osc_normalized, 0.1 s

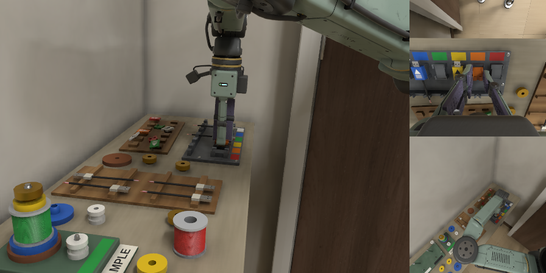R 592 -111 42, 0 0 -100, -14 99 0, 20. Base. Camera 420 617 276, 27 -91 -30, -96 -29 4

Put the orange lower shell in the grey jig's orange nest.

[0.002, 0.000, -0.005, 0.000, 0.000, 0.000, 0.76, 0.000, 0.000, 0.000]
